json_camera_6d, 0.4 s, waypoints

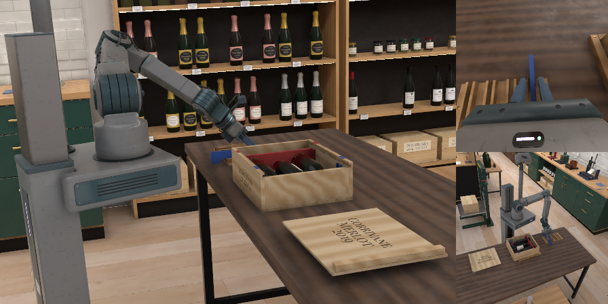R 86 -16 1825, 70 63 34, 26 23 -94, 26. Base. Camera 1306, -5 -97 -25
{"arm": {"position": [0.086, -0.016, 1.825], "rotation": [0.668, -0.744, -0.001, 0.255, 0.230, -0.939], "gripper": 0.026}, "base": [0.000, 0.000, 0.000]}

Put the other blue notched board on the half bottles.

{"arm": {"position": [0.087, -0.012, 1.826], "rotation": [0.668, -0.744, -0.001, 0.257, 0.231, -0.938], "gripper": 0.026}, "base": [0.000, 0.000, 0.000]}
